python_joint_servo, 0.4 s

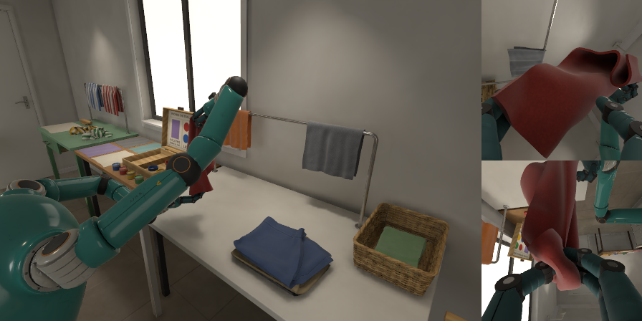R joints 139 49 -44 31 119 -102 -137, 613 -98 477, 7 82 -57, -100 9 0, 0, tips 0 -7 142, 12 8 145, -12 12 147. L joints 93 44 -81 107 -65 -65 -58, 590 -55 218, 69 -49 54, -45 30 84, 90, tips 0 54 146, 12 -53 147, -12 -53 147. Torso joints 360. Base. Camera -14 -843 695, 70 61 -36, 66 -75 0
right.servo_j([2.434, 0.848, -0.768, 0.545, 2.069, -1.787, -2.383])
right.gripper.move(0.000)
right.move_thumb(0.000, -0.007, 0.142)
right.move_index(0.012, 0.008, 0.145)
right.move_middle(-0.012, 0.012, 0.147)
left.servo_j([1.626, 0.773, -1.413, 1.874, -1.129, -1.140, -1.006])
left.gripper.move(0.090)
left.move_thumb(0.000, 0.054, 0.146)
left.move_index(0.012, -0.053, 0.147)
left.move_middle(-0.012, -0.053, 0.147)
torso.move(0.360)
base.move(0.000, 0.000, 0.000)

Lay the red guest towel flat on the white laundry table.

right.servo_j([2.436, 0.848, -0.767, 0.543, 2.069, -1.788, -2.385])
right.move_thumb(0.000, 0.016, 0.127)
right.move_index(0.012, -0.013, 0.134)
right.move_middle(-0.012, -0.013, 0.133)
left.servo_j([1.653, 0.844, -1.413, 1.979, -1.049, -1.139, -1.056])
left.gripper.move(0.082)
left.move_thumb(0.000, 0.047, 0.146)
left.move_index(0.012, -0.050, 0.147)
left.move_middle(-0.012, -0.050, 0.147)
